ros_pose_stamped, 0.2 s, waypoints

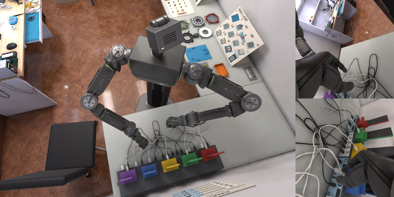R 474 34 908, 51 0 -86, -13 99 -8, 2, tips 16 28 105, 13 48 106, 6 38 52, -9 36 47, -18 35 43. L 301 177 1009, 34 -5 -94, 15 99 0, 16, tips 12 -20 105, 13 -59 105, 5 -37 62, -8 -34 55, -18 -32 50. Base. Camera 585 119 2103, -36 -12 -93, -30 95 -1
right_pose: {position: {x: 0.4740, y: 0.0343, z: 0.9077}, orientation: {x: -0.071, y: 0.962, z: -0.021, w: 0.263}}
right_gripper: {position: 0.0022}
right_thumb: {thumb_x: 0.0159, thumb_y: 0.0282, thumb_z: 0.1050}
right_index: {index_x: 0.0132, index_y: 0.0484, index_z: 0.1059}
right_middle: {middle_x: 0.0056, middle_y: 0.0376, middle_z: 0.0523}
right_ring: {ring_x: -0.0085, ring_y: 0.0358, ring_z: 0.0469}
right_little: {little_x: -0.0182, little_y: 0.0353, little_z: 0.0426}
left_pose: {position: {x: 0.3008, y: 0.1773, z: 1.0086}, orientation: {x: 0.073, y: 0.982, z: -0.011, w: 0.175}}
left_gripper: {position: 0.0156}
left_thumb: {thumb_x: 0.0123, thumb_y: -0.0198, thumb_z: 0.1048}
left_index: {index_x: 0.0125, index_y: -0.0594, index_z: 0.1050}
left_middle: {middle_x: 0.0055, middle_y: -0.0367, middle_z: 0.0622}
left_ring: {ring_x: -0.0082, ring_y: -0.0342, ring_z: 0.0552}
left_little: {little_x: -0.0177, little_y: -0.0325, little_z: 0.0499}
base: {forward: 0.0000, left: 0.0000, turn_left: 0.000}

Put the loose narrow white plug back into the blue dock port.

right_pose: {position: {x: 0.4972, y: 0.0530, z: 0.9099}, orientation: {x: -0.162, y: 0.935, z: 0.083, w: 0.306}}
right_gripper: {position: 0.0000}
right_thumb: {thumb_x: 0.0149, thumb_y: 0.0422, thumb_z: 0.1000}
right_index: {index_x: 0.0152, index_y: 0.0344, index_z: 0.1009}
right_middle: {middle_x: 0.0056, middle_y: 0.0377, middle_z: 0.0532}
right_ring: {ring_x: -0.0089, ring_y: 0.0352, ring_z: 0.0467}
right_little: {little_x: -0.0178, little_y: 0.0353, little_z: 0.0425}
left_pose: {position: {x: 0.3007, y: 0.1775, z: 1.0086}, orientation: {x: 0.073, y: 0.982, z: -0.011, w: 0.175}}
left_gripper: {position: 0.0157}
left_thumb: {thumb_x: 0.0120, thumb_y: -0.0192, thumb_z: 0.1043}
left_index: {index_x: 0.0125, index_y: -0.0591, index_z: 0.1050}
left_middle: {middle_x: 0.0054, middle_y: -0.0367, middle_z: 0.0618}
left_ring: {ring_x: -0.0083, ring_y: -0.0344, ring_z: 0.0553}
left_little: {little_x: -0.0172, little_y: -0.0325, little_z: 0.0493}
